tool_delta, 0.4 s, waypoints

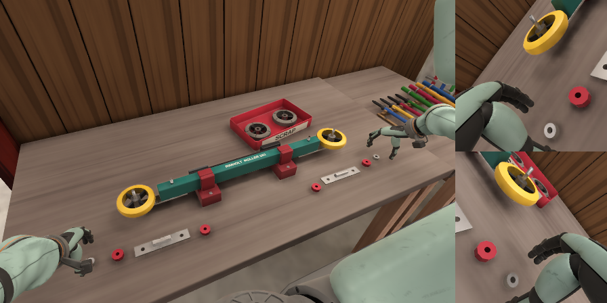R 520 595 665, 0 100 0, -59 0 81, 66, tips 13 0 105, 18 79 106, 4 79 106. L -326 595 293, 0 100 0, 19 0 -98, 66, tips 13 0 105, 17 -78 105, 4 -78 105. Base. Camera 636, 0 67 74, 100 -1 0

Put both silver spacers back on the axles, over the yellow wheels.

R500500503500500498501t500500500i500500500m500500500 L500501503500500500500t500500500i500500500m500500500 B500500500
